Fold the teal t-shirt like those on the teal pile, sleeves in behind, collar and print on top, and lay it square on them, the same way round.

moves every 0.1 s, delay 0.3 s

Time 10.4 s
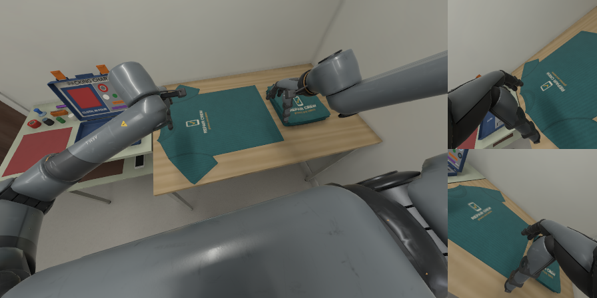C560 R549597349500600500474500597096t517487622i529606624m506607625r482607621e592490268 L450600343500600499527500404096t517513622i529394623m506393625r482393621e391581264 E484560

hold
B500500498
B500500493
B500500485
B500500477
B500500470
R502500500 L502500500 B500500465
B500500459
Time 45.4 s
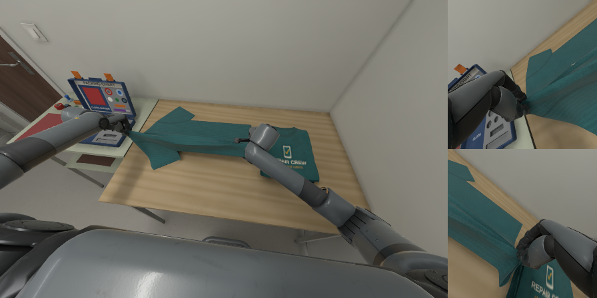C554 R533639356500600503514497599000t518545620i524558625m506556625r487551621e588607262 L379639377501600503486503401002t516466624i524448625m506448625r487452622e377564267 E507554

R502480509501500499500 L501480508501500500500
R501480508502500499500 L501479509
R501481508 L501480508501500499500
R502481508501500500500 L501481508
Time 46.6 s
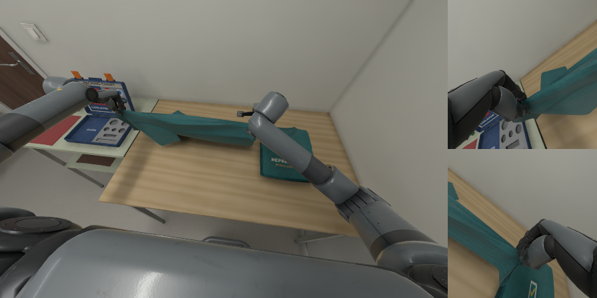C554 R534616366501600508513492599000t518545620i524558625m506556625r487551621e588599274 L381616388501600508487508401002t516466624i524448625m506448626r487452622e377558271 E507554

hold
hold
hold
hold
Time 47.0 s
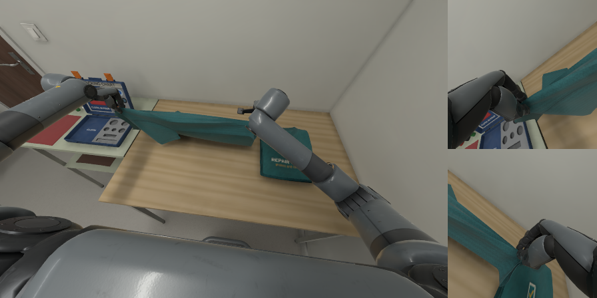C554 R534614367501600508513492599000t518545620i524558625m506556625r487551621e588598275 L380614388501600508487508401002t516466624i524448625m506448626r487452622e378558272 E507554

hold
hold
hold
hold
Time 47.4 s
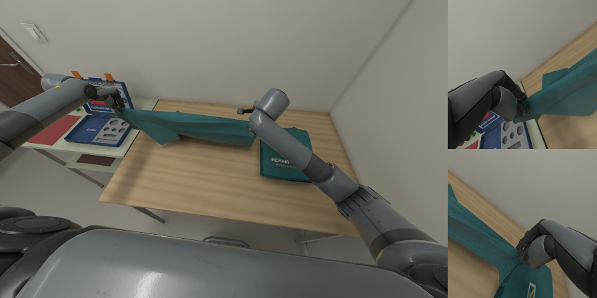C554 R534614367501600508513492599000t518545620i524558625m506556625r487551621e588598275 L380614388501600508487508401002t516466624i524448625m506448626r487452622e378558272 E507554

hold
hold
R500502499502500500500 L500503499502500500500
R500506498503500499500 L500506498503500500500e498498496
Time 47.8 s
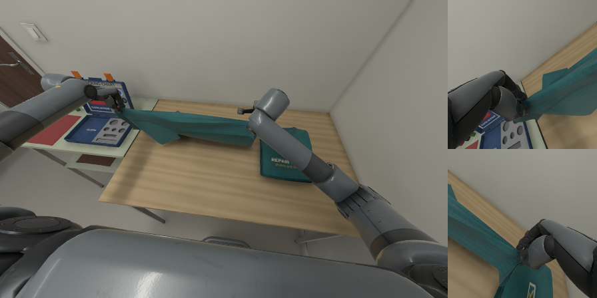C554 R534614367501600508513492599000t518545620i524558625m506556625r487551621e588598275 L380614388501600508487508401002t516466624i524448625m506448626r487452622e378558272 E507554

R500509497504500499500 L500508497504500499500e498499494
R500510497504500500500 L500509497505500499500e498502493
R500512496505500500500 L499512496505500499500e498503491
R500512495506500499500 L499512496506500500500e497501493
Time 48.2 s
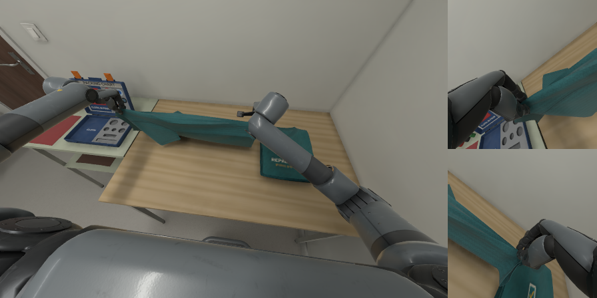C554 R534616367502599511513488598000t518545620i524558625m506556625r487551621e588599273 L381616388502599511487511402002t516466624i524448625m506448626r487452622e377557271 E507554

R500513494506500499500 L499512494506500500500e497503489
R500512493507500499500 L499512493507500499500e497504489
R499512491508500499500 L499513491507500499500
R499512489508500499500 L498513489507500499500
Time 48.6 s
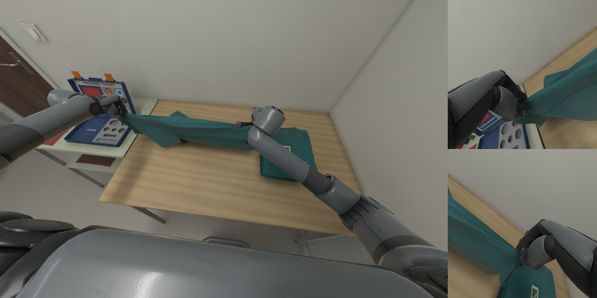C554 R534621365503598519513481597000t518545620i524558625m506556625r487551621e589602269 L380621387502598519487520403001t516466624i524448625m506448626r487452622e376558268 E507554

R499512487508500499500 L498511487508500499500
R499512485508500499500 L498511486509500499500
R498511483508500499500e506505481 L498511483509500498500
R498510482508500499500 L497511482508500499500
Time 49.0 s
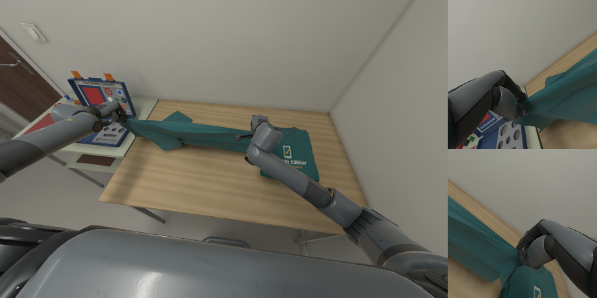C554 R534626362505595531513469594000t518545620i524558625m506556625r487551621e591605262 L380627383504595530487530406001t516466624i524448625m506448626r487452622e375560262 E507554

R498511483508500499500 L497512482508500499500
R499513483508500499500 L497512483508500499500
R498514484507500499500 L497513484508499499500
R498514485506500500500 L497513485507499499500
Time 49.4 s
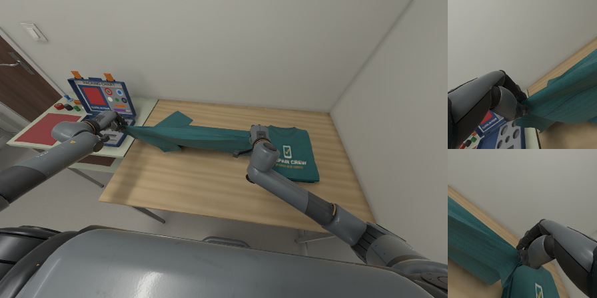C554 R533631355506590542512457590000t518545620i524558625m506556625r487551621e593608253 L379631376506591542487542410001t516466624i524448625m506448626r487452622e375569252 E507554

R498513486506500500500 L497514486506500499500
R499513487506500499500 L498514487506500499500
R499514487505500499500e502500489 L498514487505500500500
R499513488505500500500e502500491 L498512487505500500500
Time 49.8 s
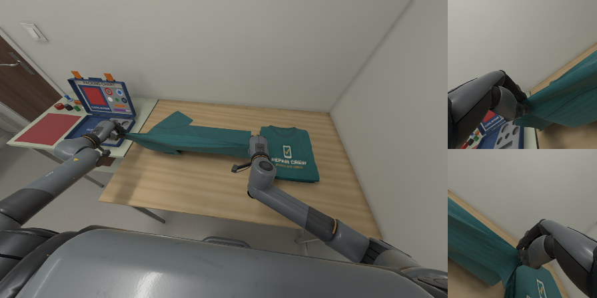C554 R532637348507586551511448585000t518545620i524558625m506556625r487551621e594610244 L378637370507585552489552415001t516466624i524448625m506448626r487452622e378579242 E507554

R500512489505500500500e501501491 L498512488505500499500
R499512489504500499500e500501492 L499512490504500499500
R499511491504500499500 L499511491504500500500
R500510492503500500500 L499509492503500500500
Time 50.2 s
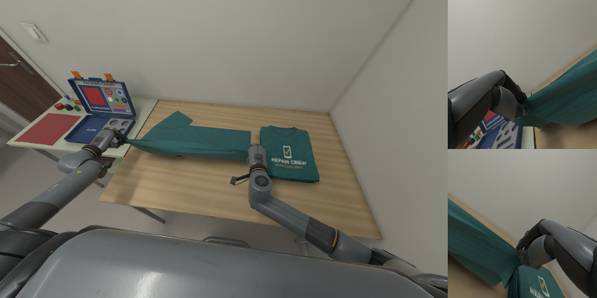C554 R531642343508581558511441580000t518545620i524558625m506556625r487551621e594611239 L377642364508581558489559420001t516465624i524448625m506448626r487452622e380583237 E507554

R500508493502500500500 L499508493503500499500
R500506494502500500500 L499506494
R500503497 L499504497501500500500
R500501499
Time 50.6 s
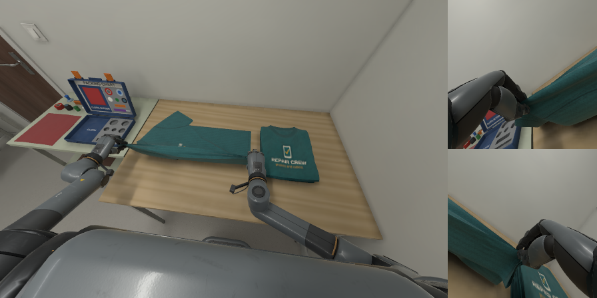C554 R531647339508578563510437577000t518545620i524558625m506556625r487551621e594611236 L377647360509578563489563423001t516465624i524448625m506447626r487452622e382586234 E507554

hold
L500499500
hold
hold
hold
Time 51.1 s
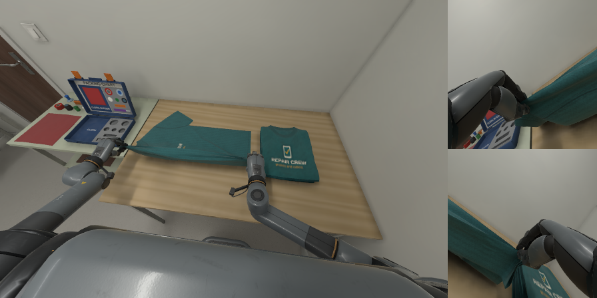C554 R530648338508577564510436576000t518545620i524558625m506556625r487551621e594611235 L377648359509576564490564424001t516465624i524448625m506447626r487452622e382587234 E507554

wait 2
L500500500
R500502498 L500502498
R500505496501500499500 L499504496
R500507494 L499507494501500500500
R500507493 L499508492
R499508491501501500500 L499508491
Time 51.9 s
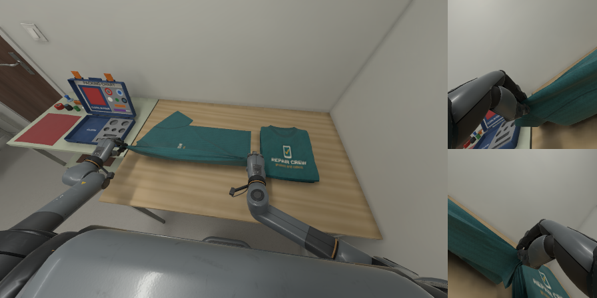C554 R530648338508577564510436576000t518545620i524558625m506556625r487551621e594611235 L377649359509576564490564424001t516465624i524448625m506447626r487452622e382587234 E507554

R499510490 L499509490501500500500
R499511490501500500500 L498510489
R499511489 L498511489501499500500
R499511488501500500500 L498511488
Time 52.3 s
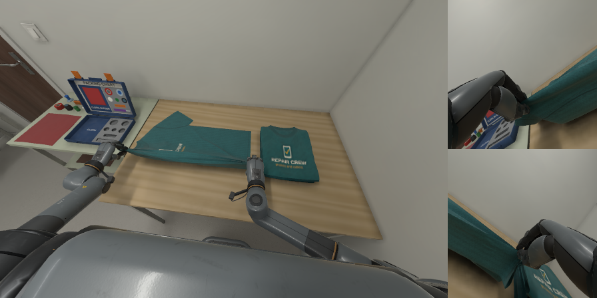C554 R530652335509576565510435575000t518545620i524558625m506556625r487551621e593612233 L376652356509576564490565425001t516465624i524448625m506447626r487452622e383587233 E507554

R499512487 L498511487501500500500
R499512486 L498512486
R499512486 L498512486
R499512485 L498512485
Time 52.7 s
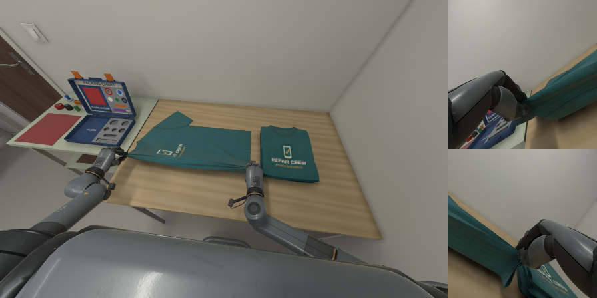C554 R530657330509575566510434574000t518545620i524558625m506556625r487551621e593612231 L375657351509575566490566426001t516465624i524448625m506447626r487452622e384589230 E507554

R498512484e500500496 L498512484499500500500
R498512484499501500500 L498512484
R499511484 L498511484499500500500
R498511483499500500500 L497511484499500500500
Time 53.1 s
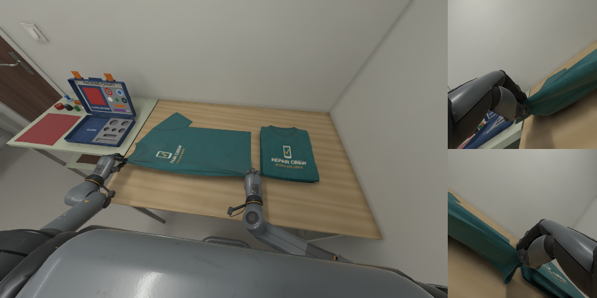C554 R529662324509574566510433574000t518545620i524558625m506556625r487551621e592613228 L375662345509575566490567426001t516465624i524448625m506447626r487452622e385589228 E507554

R498510484 L497511484
R498509485499500500500 L498509485499500500500
R499509485498500500500 L498508485
R499507486498500500500 L498506486498500501500
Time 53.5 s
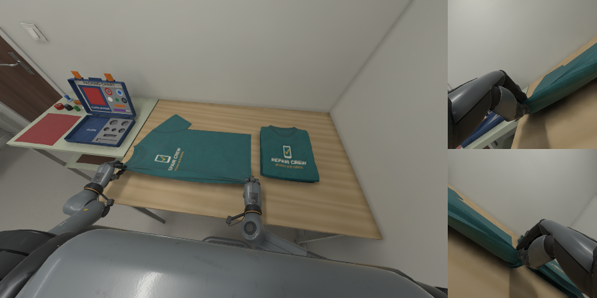C554 R528667317510575565511434574000t518545620i524558625m506556625r487551621e592613225 L374667338509576565490565425001t516465624i524448625m506447626r487452622e385589226 E507554

R499505487498500500500 L498505487497500501500
R499504488497500501500 L498504489497500500500
R499504489497500501500 L499504489498500500500
R499504490497500500500 L499503491498500500500
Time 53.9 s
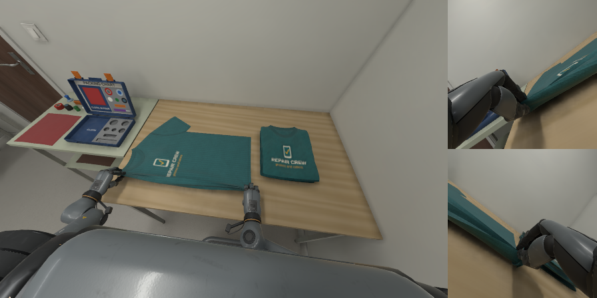C554 R527671310509577564510436576000t518545620i524558625m506556625r487551621e591613222 L373671331509577563490564424001t516465624i524448625m506447626r487452622e386589224 E507554

R499503491497500500500 L498502492497500500500
R499502493 L498502493
R500501495499500500500 L499501494499500501500
R500501497499500500500
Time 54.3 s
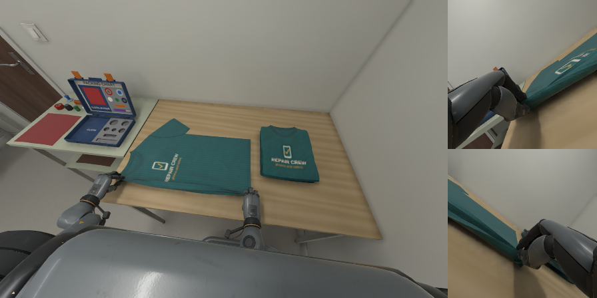C554 R526673305509579560511439579000t518545620i524558625m506556625r487551621e591612219 L372672326509579560490561421001t516465624i524448625m506447626r487452622e385587221 E507554

L500500499
hold
hold
hold
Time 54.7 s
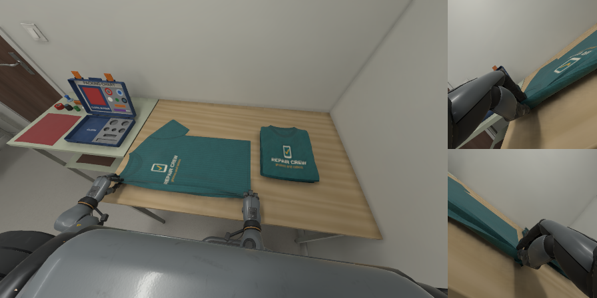C554 R526673303509581559511441580000t518545620i524558625m506556625r487551621e592612218 L372673324508581559489559420001t516465624i524448625m506447626r487452622e385586220 E507554

hold
R500499500499500500500t503521489i498481491m500490495 L500500500499500500500t505465484i498523489r500500499
Rt501510495i499490495m500497497r499506501 L500500500498500500500t503477491i499511495m500504496r499494500
R501500500499500500500t499489502i501505499m500509500r499514501 L500499500498500500500t501499498i501493499m500490498r498480502
R501500499498500500500t499476504i501514500m500512500r498518500 L500499500498500500500t500514500i502482500m500482499r498480500
R500499499498500501500t499473503i501515500m500515500 Lt500517500i502480499m500483499
Rt499482502r499509499 L500500499499500501500t500517500i502483499m500487500r499493498
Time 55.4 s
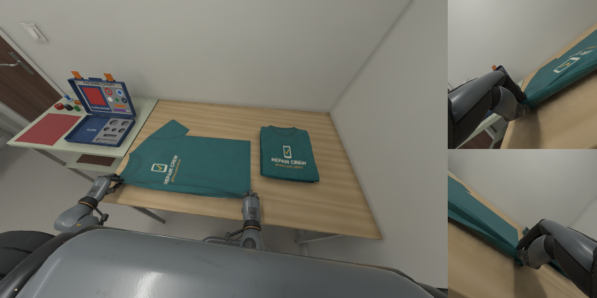C554 R526673303508581558511442580000t518545620i524558625m506557625r487552621e591612218 L372673324508581557489558419002t516465624i524448625m506447626r487450621e385586220 E507554

R499499500498500500500t500493500i500504500r499506500 L500500499498500501500t500506500i501493499m500495500r499495499
R500499499498500500500 L500499500498500500500i500499500
L500499500498500500500
R500500499499500500500 L500499499r500499500
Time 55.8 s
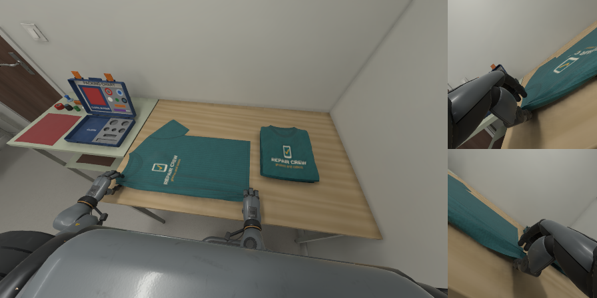C554 R526673302508582556511443582033t517522623i526572624m506571624r485569621e592612217 L372673323507583556489556418034t517479623i526428625m506428624r485431621e384585220 E507554

R499499499498500500500 L500499499499500500500
R499499499498500501500 L500500499498500500500t500499500
R499499498498500501500 L500500497498500500500
R500499496498500500500 L500499496498500500500
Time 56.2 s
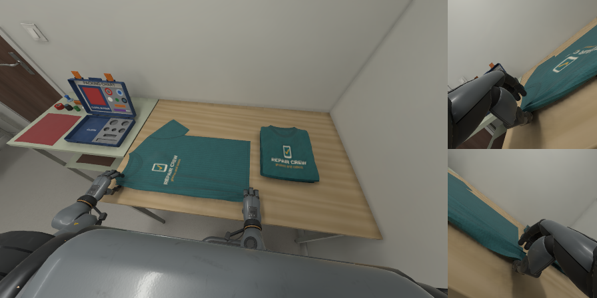C554 R526673302508584554511445583036t517521623i526573625m506573624r485573621e592612217 L372673323507584553489554416037t517480624i526427625m506427625r485427621e384584219 E507554

R500499494498500500500 L500499494498500500500
R499499493498500500500e503498499 L499499493498500500500
R499499492498500500500 L499499492498500501500
R499499491498500500500 L499498492498500501500
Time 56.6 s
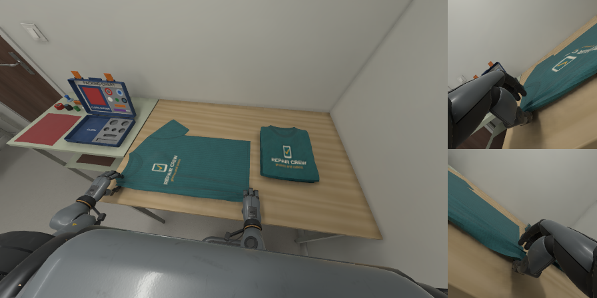C554 R525673301507586551512448585036t517520623i526573625m506573624r485573621e592611216 L371673322507586551489551415036t517479624i526427625m506427625r485427621e383582219 E507554

R499499491498500500500 L499498491498500500500
R499498492498500501500 L499498491498500500500
R499497493497500501500 L499498493497500500500
R500496493496500500500 L499496494496500500500
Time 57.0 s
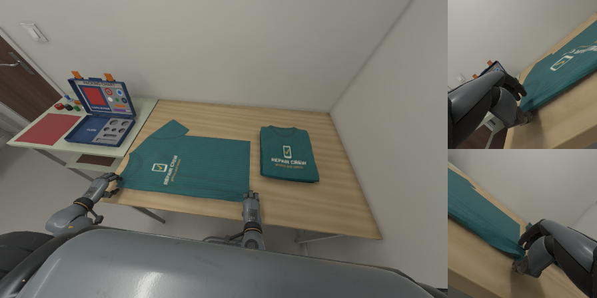C554 R525672297507587548512451586036t517520623i526573625m506573624r485573621e593610214 L371672319506587548488549413036t517479624i526427625m506427625r485427621e383580216 E507554

R500493494496500500500 L499492494496500501500
R499489495495500501500 L500489494495500501500
R499487495495500501500 L500487495495500501500
R500487495495500500500 L500487495495500500500
